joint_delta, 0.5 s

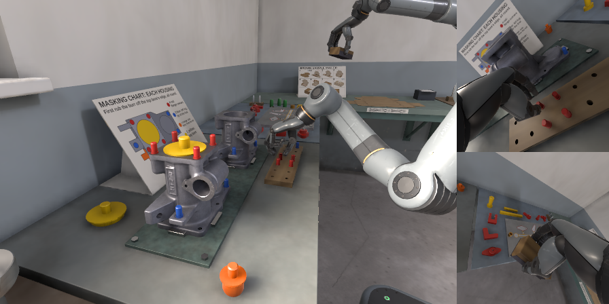R joints 30 106 -9 126 82 -79 62, 519 -360 379, 0 -1 -100, 94 -34 0, 42, tips 16 14 124, 26 73 125, 6 73 124, -15 73 120. L joints 13 14 -37 110 -17 -89 58, 543 103 64, 8 2 -100, -95 -31 -9, 21, tips 17 -28 123, 25 -65 125, 6 -65 125, -13 -40 67. Torso joints 652. Base. Camera 197 835 367, 57 -74 -36, -80 -61 -2

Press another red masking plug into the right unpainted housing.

R499502501500501501500485t502535491i497481495m502491497r502495499 L482505493480490534515484t500493500i499512499m500509500r500499499
